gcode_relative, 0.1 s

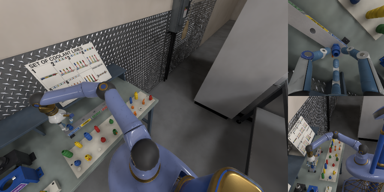R 594 159 83, -1 0 -100, -14 99 0, 33, tips 0 -25 147, 21 12 147, -21 13 146. Base. Camera -9 90 730, 43 -52 -74, -77 -64 0

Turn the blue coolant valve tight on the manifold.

G91 G1 X0.0 Y-0.8 Z-3.2 A0.1 B0.0 C7.0 S29.4
M100 (thumb) 0.0 3.2 -0.1
M100 (index) -3.3 -2.1 -0.1
M100 (middle) 2.1 -1.1 0.0
